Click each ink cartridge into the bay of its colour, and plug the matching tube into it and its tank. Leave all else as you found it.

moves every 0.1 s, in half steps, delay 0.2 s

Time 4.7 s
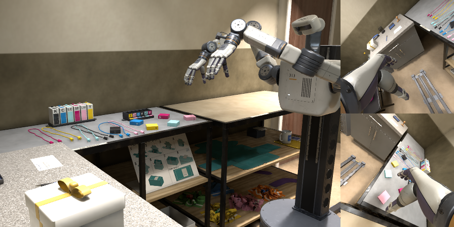C513 R540560710500600500421500439096t515488623i521606624m504606625r487607622l472604602e628486759 L553538595500600500579500561096t515512623i521394624m504394625r487393622l472396602e640523574

hold
L511500493
L529500482e525490464
L550500464e540488442
L569498452e552494428
L582500445e568490421
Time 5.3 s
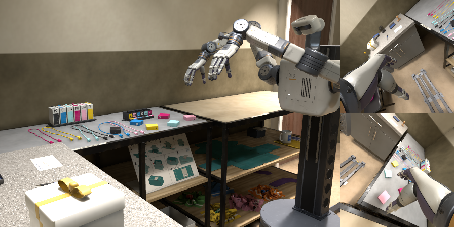C513 R540560710500600500421500439096t515488623i521606624m504606625r487607622l472604602e628486759 L558538591500600500579500561096t515512623i521394624m504394625r487393622l472396602e644522567

L584500444e573492424
L585500443e572502430
L584500444
L583500443
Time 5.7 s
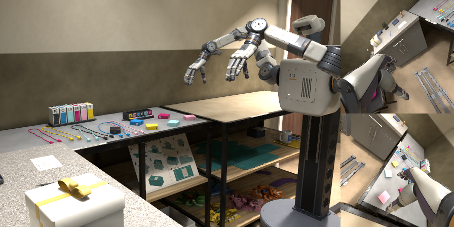C513 R540560710500600500421500439096t515488623i521606624m504606625r487607622l472604602e628486760 L576538580500600500579500561096t515512623i521394624m504394625r487393622l472396602e660521550

L583500443
L585498443
L585500443
L584500444e586514462
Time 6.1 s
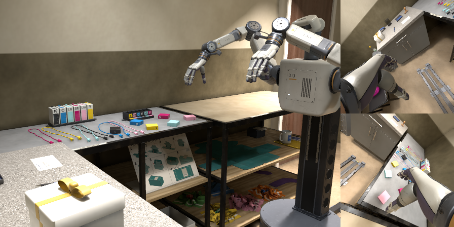C513 R540560710500600500421500439096t515488623i521606624m504606625r487607622l472604602e628486760 L595538567500600500579500561096t515512623i521394624m504394625r487393622l472396602e676525539

L585500443e590514466
L583498443e586518473
L583500443e591520478
L583500443e591516485
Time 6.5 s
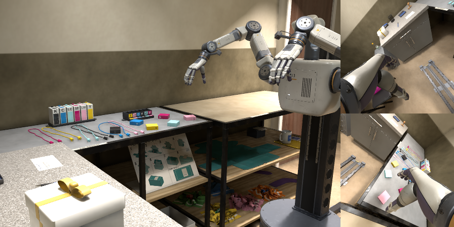C513 R540560710500600500421500439096t515488623i521606624m504606625r487607622l472604602e628486760 L613538555500600500579500561096t515512623i521394624m504394625r487393622l472396602e695529531

L584500444
L584500444
L583500443
L584498442
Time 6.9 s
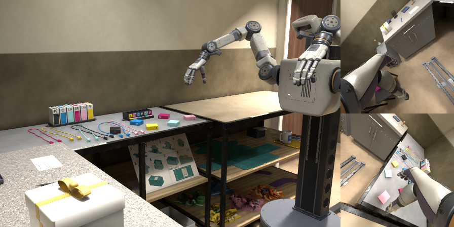C513 R540560710500600500421500439096t515488623i521606624m504606625r487607622l472604602e628486760 L629538545500600500579500561096t515512623i521394624m504394625r487393622l472396602e711532529

L585500443
L585500443
L584500444
L583500443
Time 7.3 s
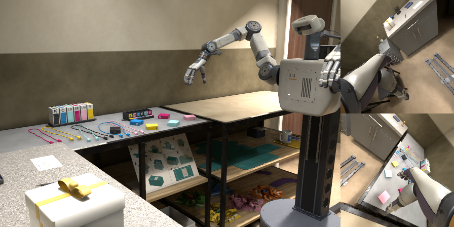C513 R540560710500600500421500439096t515488623i521606624m504606625r487607622l472604602e628486760 L650538531500600500579500561096t515512623i521394624m504394625r487393622l472396602e735539532

L585500443
L581498447
L573500452
L558500459
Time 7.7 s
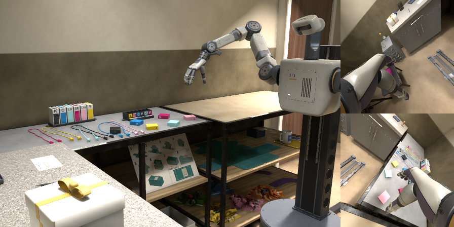C513 R540560710500600500421500439096t515488623i521606624m504606625r487607622l472604602e628486760 L668538519500600500579500561096t515512623i521394624m504394625r487393622l472396602e751542538

L541500473
L523500483
hold
hold
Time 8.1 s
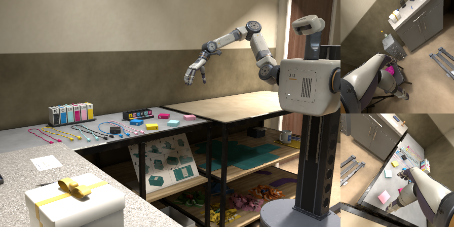C513 R540560710500600500421500439096t515488623i521606624m504606625r487607622l472604602e628486759 L678538513500600500579500561096t515512623i521394624m504394625r487393622l472396602e757544542

hold
hold
B501500499
B506500495
B515500488
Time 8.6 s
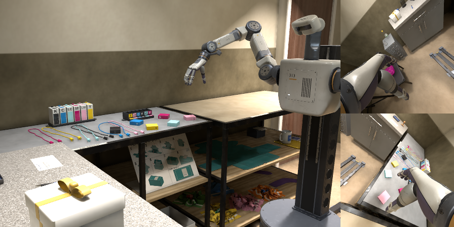C513 R540560710500600500421500439096t515488623i521606624m504606625r487607622l472604602e628486759 L677538513500600500579500561096t515512623i521394624m504394625r487393622l472396602e757544541

B526500480
B537501472
B546502466
B554503460
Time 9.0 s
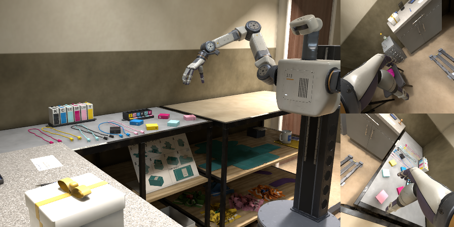C513 R535560712500600500418500443096t515488623i521606624m504606625r487607622l472604602e626486757 L661538508500600500583500556096t515512623i521394624m504394625r487393622l472396602e742544532

B560505455
B563507452
B565510449
B566513448
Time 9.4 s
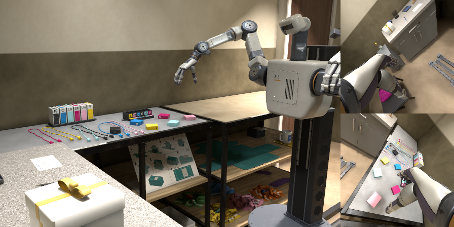C513 R523560716500600500411500455096t515488623i521606624m504606625r487607622l472604602e618486748 L621538496500600500589500545096t515512623i521394624m504394625r487393622l472396602e705544510

B564515450
B561516452
B555517456
B549518460
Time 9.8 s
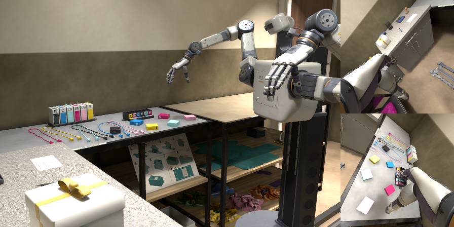C513 R512560718500600500405500469096t515488623i521606624m504606625r487607622l472604602e612486736 L576538487500600500595500531096t515512623i521394624m504394625r487393622l472396602e661544487

B541516467
B533514473
B523510480
B513506488
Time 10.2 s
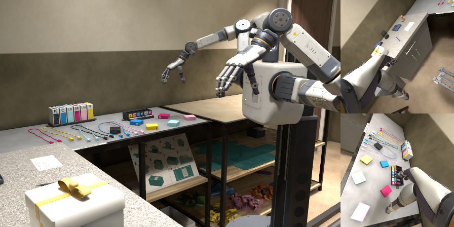C513 R506560719500600500402500479096t515488623i521606624m504606625r487607622l472604602e607486726 L545538482501600500598499521096t515512623i521394624m504394625r487393622l472396602e630544474

hold
hold
hold
hold
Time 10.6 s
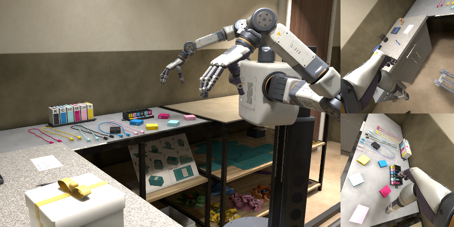C513 R506560719500600500402500481096t515488623i521606624m504606625r487607622l472604602e607486724 L540538482500600500598500519096t515512623i521394624m504394625r487393622l472396602e624544472

hold
hold
hold
hold
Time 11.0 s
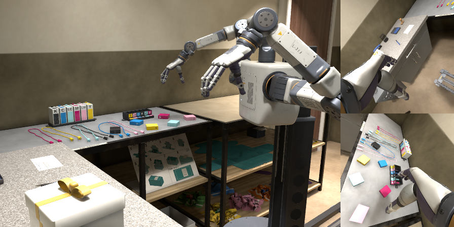C513 R505560720500600500402500481096t515488623i521606624m504606625r487607622l472604602e607486724 L540538482500600500598500519096t515512623i521394624m504394625r487393622l472396602e624544472

hold
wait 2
Ri499500500m500490500r500497501
Ri497500500m500466493r500476499l501488505
Ri495500500m501445471r501442481l504457504
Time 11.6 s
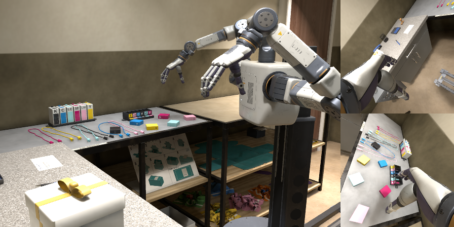C513 R506560720500600500402500481096t515488623i521606624m504606625r487607622l472604602e607486724 L540538482500600500598500519096t515512623i521394624m504394625r487393622l472396602e624544472

Ri495500500m502450457r502439455l507437481
Rm502471460r503460449l506448456
Rm501491479l503476456
Rm501498492l500498474
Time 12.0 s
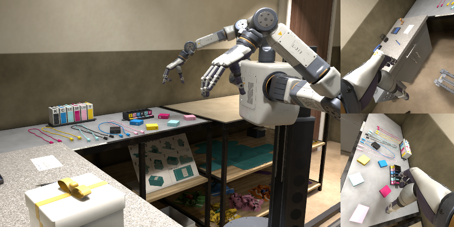C513 R506560720500600500402500481074t515488623i516605624m505548592r489544592l477550598e607486724 L540538482500600500598500519096t515512623i521394624m504394625r487393622l472396602e624544472

Rm500500495l500501491
Rr500501496l501501496
Rm500500497
Rr500500498
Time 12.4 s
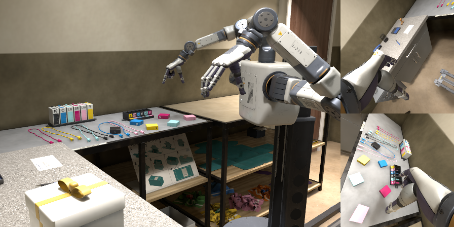C513 R506560720500600500402500481072t515488623i515605624m506544576r490540569l478539561e607486724 L540538482500600500598500519096t515512623i521394624m504394625r487393622l472396602e624544472

Rr500500499
hold
R498500499
R493502492499498502500
R481502477494494506500
R468504459490492510500e479510516
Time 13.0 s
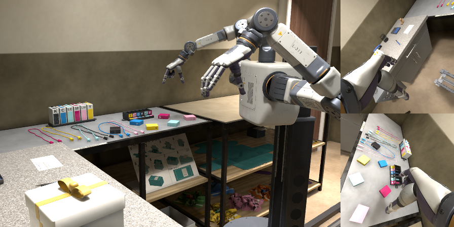C513 R505560719500600500402500481072t515488623i515605624m506544575r490540566l479539559e606486724 L540538482500600500598500519096t515512623i521394624m504394625r487393622l472396602e624544472

R456506443485490514500e470512517
R446504426478486518500e461520524
R439502413474486522500e454530532
R436498406469490526500e450536536
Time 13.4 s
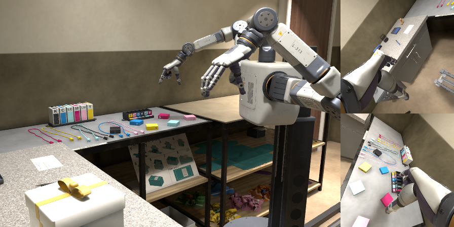C513 R497561709492599491404490475072t515488623i515605624m506544575r490540566l479539559e600489728 L540538482500600500598500519096t515512623i521394624m504394625r487393622l472396602e624544472

R434494401465494529500e443546539
R434488401461498528500e441558540
R437484404457504526500e440570542
R440484420455514523500e441582543
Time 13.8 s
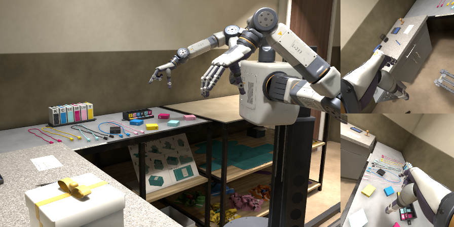C513 R483559687475591467410466473072t515488623i515605624m506544575r490540566l479539559e588498736 L540538482500600500598500519096t515512623i521394624m504394625r487393622l472396602e624544472

R447486440452522519500e447592541
R453496464453532510500e454604541
R460502486457538503500e461612536
R467512509465542494500e469612526
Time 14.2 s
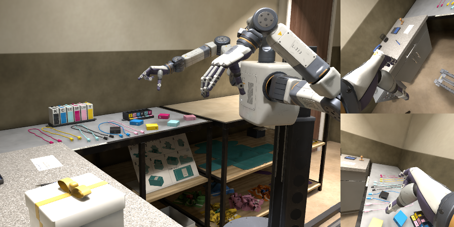C513 R470555671457571444415448498072t515488623i515605624m506544575r490540566l479539559e576517744 L540538482500600500598500519096t515512623i521394624m504394625r487393622l472396602e624544472

R478512527476542489500e482606520
R490506538489536487500e496596516
R502500545499528486500e502578508
R512500548505522482500
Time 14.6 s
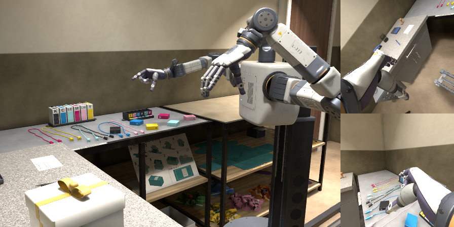C513 R463557673444561444417456535072t515488623i515605624m506544575r490540566l479539559e572539748 L540538482500600500598500519096t515512623i521394624m504394625r487393622l472396602e624543472

R522506550510518478500e510562503
R533512551510512474500e517556503
R544520552510506471500e526548503
R551520547510502471500e527546501
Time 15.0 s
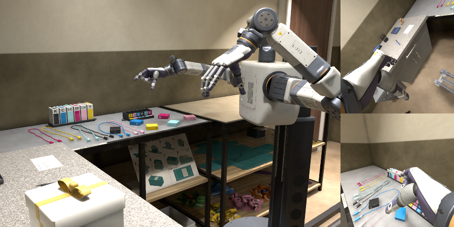C513 R467558684445571456418466546072t515488623i515605624m506544575r490540566l479539559e574553749 L540538482500600500598500519096t515512623i521394624m504394625r487393622l472396602e624544472

R559520542510498471500e528544500
R560516536508492474500e529538498
R563518536506490473500e531534499
R561514530507488476500e531528499
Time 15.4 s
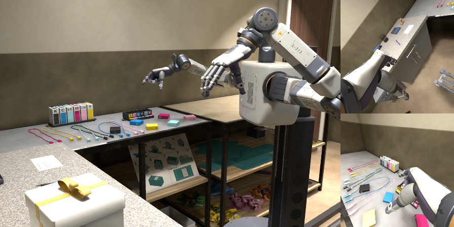C513 R479563695462584461413481545072t515488623i515605624m506544575r490540566l479539559e581563749 L540538482500600500598500519096t515512623i521394624m504394625r487393622l472396602e624544472

R557512525506488481500e529524498
R551510520504488484500e524520498
R541508516503490486500e517516498
R533506514501492489500e517510498
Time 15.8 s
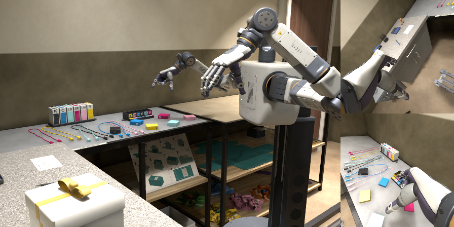C513 R493567701479590462407494537072t515488623i515605624m506544575r490540566l479539559e587569749 L540538482500600500598500519096t515512623i521394624m504394625r487393622l472396602e624544472

R523504508502494492500
R514502503
R504500500501498498500
R500500500
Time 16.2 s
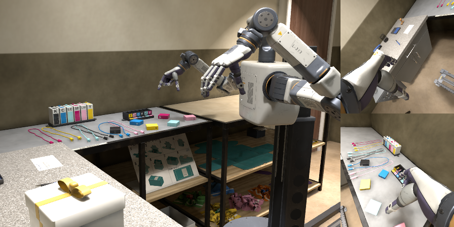C513 R500568704488592463405500531072t515488623i515605624m506544575r490540566l479539559e589570748 L540538482500600500598500519096t515512623i521394624m504394625r487393622l472396602e624544472

hold
hold
hold
hold
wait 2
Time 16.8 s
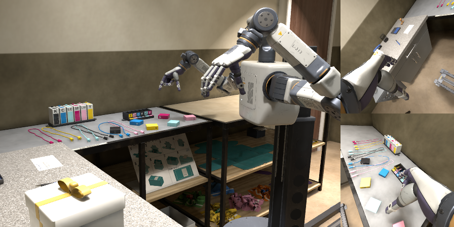C513 R500568704488592463405500531072t515488623i515605624m506544575r490540566l479539559e589570748 L540538482500600500598500519096t515512623i521394624m504394625r487393622l472396602e624544472

R498494503503512499500t500505502i500490502
R498494508506526497500t500512502i500483502
R493508517510542494500t500511501i500484501
R488524525513552494500t500512500i500490500
R487534532512556491500t500509500
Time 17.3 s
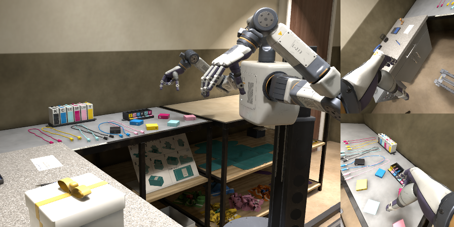C513 R499568706484594469412500548054t515498625i515590626m506544575r490540566l479539559e587567749 L540538482500600500598500519096t515512623i521394624m504394625r487393622l472396602e624544472

R486538533513558489500t500501500i500498500m500500499r500500499
R483542534511560488500t500503500i499500500r499500500
R483542534510560487500t500501500i500498500r500500499
R482544536509560484500m500500499r500500499l500500499
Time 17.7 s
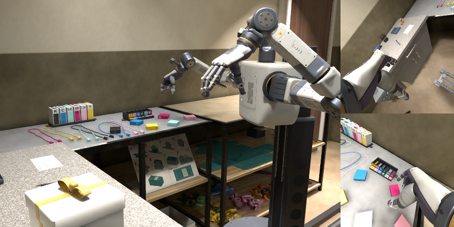C513 R496575712481597484435500576047t515504625i515586625m506544574r490540566l479539559e583560750 L540538482500600500598500519096t515512623i521394624m504394625r487393622l472396602e624544472

R482546536507560483500m500500499r500500498
R482548536504560484500t500501500m500500501r500500501l500500501
R484548532503558486500i500502500r500500501
R485548526502554485500t500501500
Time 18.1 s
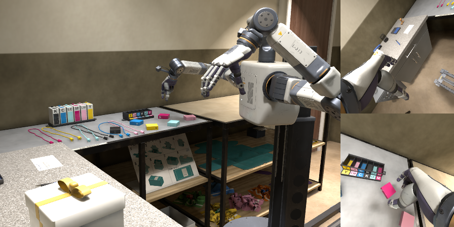C513 R492586722489599497480501598044t515505625i515585625m506544573r490540565l479539558e569543748 L540538482500600500598500519096t515512623i521394624m504394625r487393622l472396602e624544472

R487550523501548487500e442448469
R492544514499538490500e454454472
R496534507498526495500e467466477
R499520502499512497500
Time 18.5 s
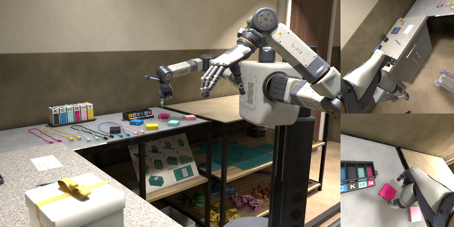C513 R490597726498600500516500599044t515506625i515587625m506544574r490540566l479539560e557532742 L540538482500600500598500519096t515512623i521394624m504394625r487393622l472396602e624544472

hold
R500500500500500500500
hold
Rt500504500i500494500
Rt500510500i500488500
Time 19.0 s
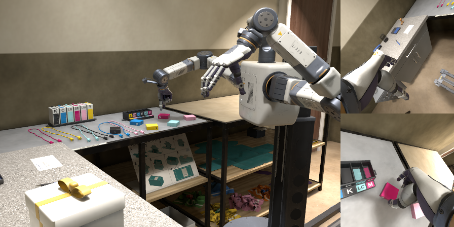C513 R490599727500600500521500598044t515506625i515587625m506544574r490540566l479539560e555530740 L540538482500600500598500519096t515512623i521394624m504394625r487393622l472396602e624544472

Rt500510500
Rt500509500i500488500
Rt500509500i500495500
Rt500508500i500495500
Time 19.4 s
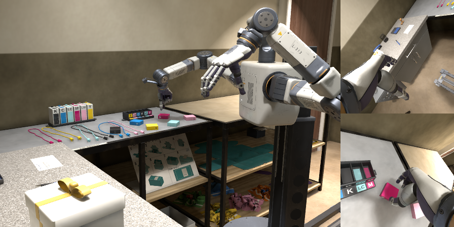C513 R490599727500600500521500598028t515516625i515575626m506544574r490540566l479539560e555530740 L540538482500600500598500519096t515512623i521394624m504394625r487393622l472396602e624544472

Rt500500499i500497499m500500499r500500499l500500499
Rt500503500i500498500m500499500r499500500l500499500
Rt500501500i500498500m500500499r500500499l500500499
Rt500503500m500500499
R500500500500498500500i500498500m500501500r501500500l501500500
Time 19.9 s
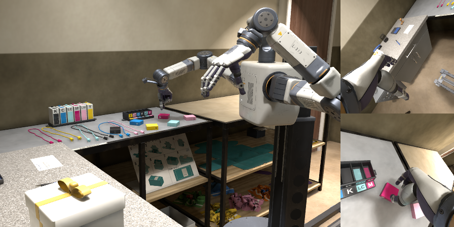C513 R490599727500600500521500598019t515523625i515569625m506543574r490540566l478539559e555530740 L540538482500600500598500519096t515512623i521394624m504394625r487393622l472396602e624544472

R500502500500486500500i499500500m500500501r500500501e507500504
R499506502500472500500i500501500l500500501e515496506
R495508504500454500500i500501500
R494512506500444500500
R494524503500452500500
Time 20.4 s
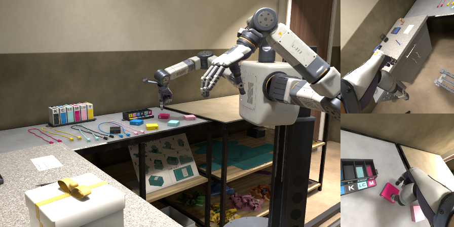C513 R489600727500600500507500600018t515524624i515569626m506543574r490540566l479539560e558530742 L540538482500600500598500519096t515512623i521394624m504394625r487393622l472396602e624544472

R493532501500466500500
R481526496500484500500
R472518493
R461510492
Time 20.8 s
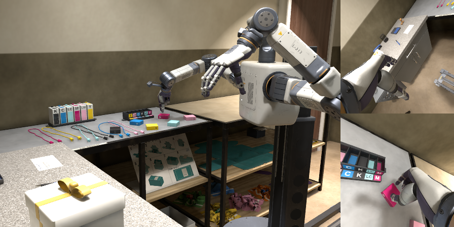C513 R488605728500600500476500597018t515524624i515569626m506543574r490540566l478539560e562534744 L540538482500600500598500519096t515512623i521394624m504394625r487393622l472396602e624544472

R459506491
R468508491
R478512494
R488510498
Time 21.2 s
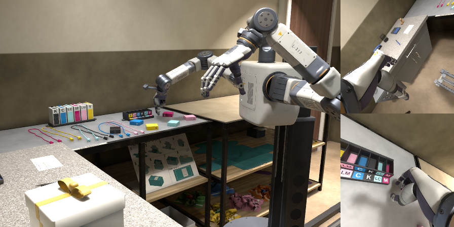C513 R481607726500600500475500597018t515524624i515569626m506543574r490540566l478539560e555529740 L540538482500600500598500519096t515512623i521394624m504394625r487393622l472396602e624544472

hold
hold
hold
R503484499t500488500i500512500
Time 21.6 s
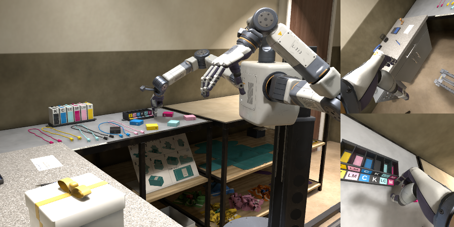C513 R478609725500600500475500597018t515524624i515569626m506543574r490540566l478539560e551528738 L540538482500600500598500519096t515512623i521394624m504394625r487393622l472396602e624544472

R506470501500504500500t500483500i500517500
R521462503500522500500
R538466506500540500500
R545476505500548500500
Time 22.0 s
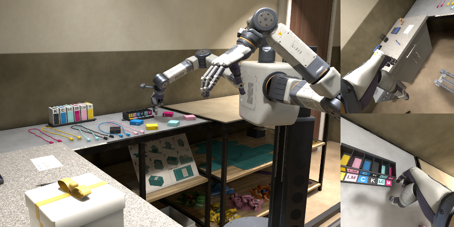C513 R480604725500600500482500598039t515510624i515584626m506543574r490540566l478539560e553527738 L540538482500600500598500519096t515512623i521394624m504394625r487393622l472396602e624544472

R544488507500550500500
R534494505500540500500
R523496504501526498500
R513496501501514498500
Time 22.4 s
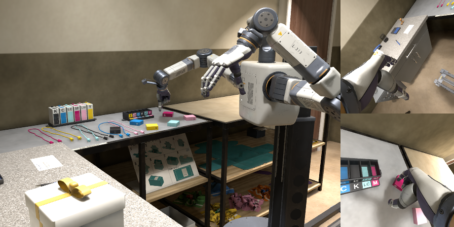C513 R488600727499600500515500599043t515507624i515586626m506543574r490540566l478539560e554527739 L540538482500600500598500519096t515512623i521394624m504394625r487393622l472396602e624544472

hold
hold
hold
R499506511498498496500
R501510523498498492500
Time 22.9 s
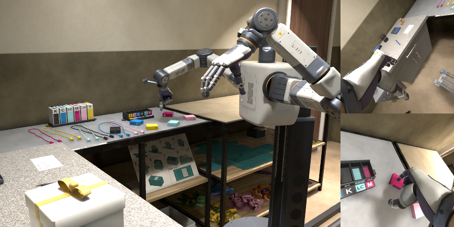C513 R490600727500600500521500598043t515507624i515586626m506543574r490540566l478539560e554526739 L540538482500600500598500519096t515512623i521394624m504394625r487393622l472396602e624544472

R503516536496498486500
R502520545495496484500e498514503
R502524549496494482500e496514502
R504526546498494483500
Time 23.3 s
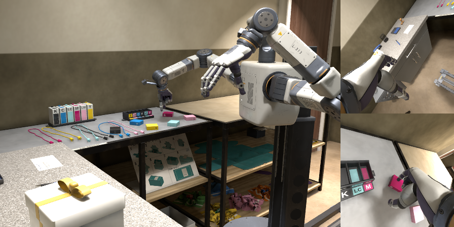C513 R491602732507600498520501598043t515507624i515586626m506543574r490540566l478539560e554528740 L540538482500600500598500519096t515512623i521394624m504394625r487393622l472396602e624544472

R505532532498496487500
R504536521499498493500
R506530510
R505522503501500498500
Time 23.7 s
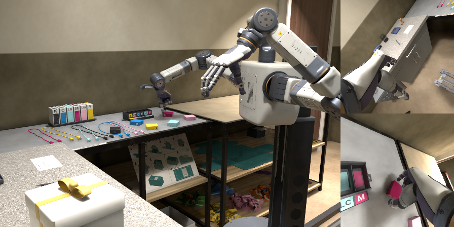C513 R492608741519598496517501599043t515507624i515586626m506543574r490540566l478539560e552530739 L540538482500600500598500519096t515512623i521394624m504394625r487393622l472396602e624544472

hold
R500504500
hold
hold
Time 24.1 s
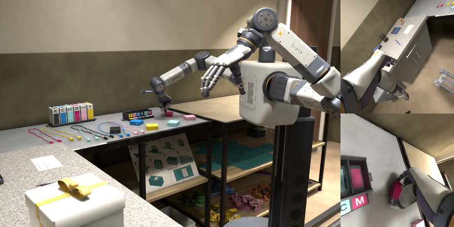C513 R493612742520598497516500599043t515507624i515586626m506543574r490540566l478539560e552531739 L540538482500600500598500519096t515512623i521394624m504394625r487393622l472396602e624544472

Rt500506500i500495500
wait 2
Rt500504500i500495500
Ri500495500
Rt500503500i500495500
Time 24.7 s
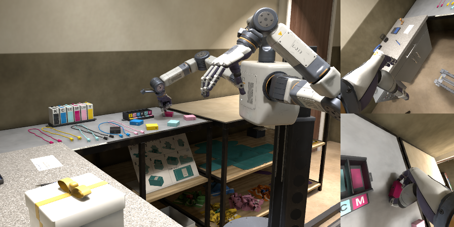C513 R492612742520598497516500599036t515512624i515582626m506543574r490540566l478539560e552531739 L540538482500600500598500519096t515512623i521394624m504394625r487393622l472396602e624544472

Rt500501500i500499500r500500499l501500499
Rm500500499
R500498500m500500498r500500498l500500498
R503490499t500502500i500498500
R505480498l500500499
R514470496m500500499
